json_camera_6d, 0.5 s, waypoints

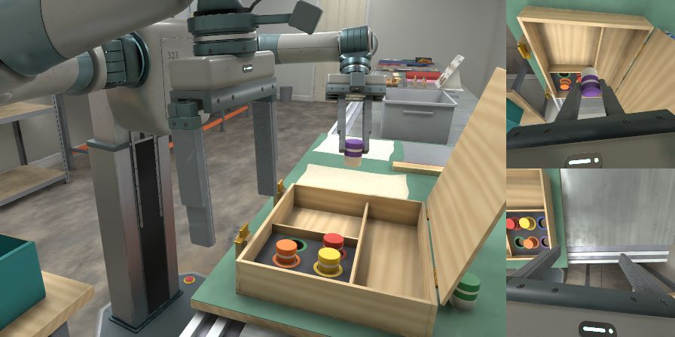R -16 43 432, 7 95 31, -49 30 -82, 128. L 221 -47 834, -8 97 -24, 99 5 -12, 39. Base. Camera 447, 1 -94 -35
{"right": {"position": [-0.016, 0.043, 0.432], "rotation": [0.867, 0.095, -0.489, -0.494, 0.298, -0.817], "gripper": 0.128}, "left": {"position": [0.221, -0.047, 0.834], "rotation": [0.106, 0.251, 0.962, 0.991, 0.050, -0.122], "gripper": 0.039}, "base": [0.000, 0.000, 0.000]}

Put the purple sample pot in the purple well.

{"right": {"position": [-0.016, 0.043, 0.432], "rotation": [0.867, 0.095, -0.489, -0.494, 0.298, -0.817], "gripper": 0.128}, "left": {"position": [0.078, 0.030, 0.684], "rotation": [0.262, 0.273, 0.926, 0.945, 0.122, -0.303], "gripper": 0.035}, "base": [0.000, 0.000, 0.000]}
